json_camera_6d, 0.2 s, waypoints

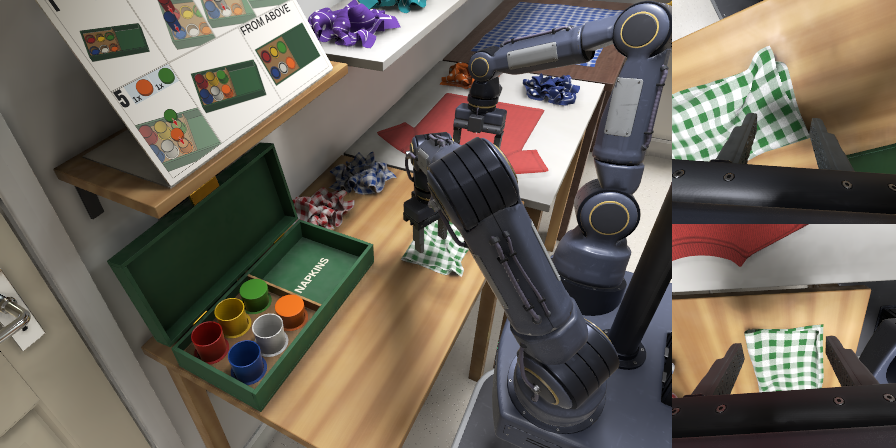R 342 -168 1246, 1 85 53, 87 25 -42, 83. L 203 33 1079, 11 74 66, -82 44 -36, 54. Base. Camera 802, -8 -77 -64
{"right": {"position": [0.342, -0.168, 1.246], "rotation": [0.492, -0.465, 0.736, 0.871, 0.254, -0.421], "gripper": 0.083}, "left": {"position": [0.203, 0.033, 1.079], "rotation": [0.556, 0.501, -0.663, -0.823, 0.441, -0.357], "gripper": 0.054}, "base": [0.000, 0.000, 0.000]}

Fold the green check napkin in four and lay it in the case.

{"right": {"position": [0.346, -0.174, 1.252], "rotation": [0.491, -0.448, 0.747, 0.871, 0.259, -0.417], "gripper": 0.087}, "left": {"position": [0.204, 0.040, 1.087], "rotation": [0.760, 0.369, -0.535, -0.641, 0.565, -0.519], "gripper": 0.050}, "base": [0.000, 0.000, 0.000]}
